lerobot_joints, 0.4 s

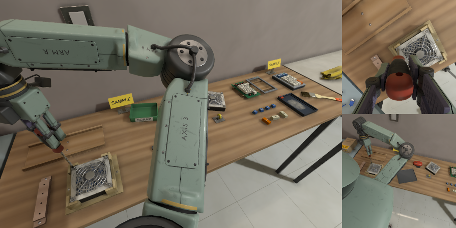R joints 35 114 -70 111 -60 98 113, 589 188 202, 0 1 -100, -51 -86 -1, 31. Torso joints 605. Base. Head -20 44. Camera 233 -28 538, 68 -25 -69, -34 -94 0
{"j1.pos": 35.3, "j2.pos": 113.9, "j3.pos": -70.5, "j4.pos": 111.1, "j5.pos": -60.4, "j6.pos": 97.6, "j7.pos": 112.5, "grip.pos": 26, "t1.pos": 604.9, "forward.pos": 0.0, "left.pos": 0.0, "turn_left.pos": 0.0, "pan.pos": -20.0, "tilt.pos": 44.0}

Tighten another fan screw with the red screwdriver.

{"j1.pos": 34.6, "j2.pos": 113.1, "j3.pos": -69.3, "j4.pos": 110.4, "j5.pos": -60.6, "j6.pos": 99.7, "j7.pos": 121.7, "grip.pos": 18, "t1.pos": 605.8, "forward.pos": -0.2, "left.pos": 0.1, "turn_left.pos": 0.0, "pan.pos": -20.0, "tilt.pos": 44.0}
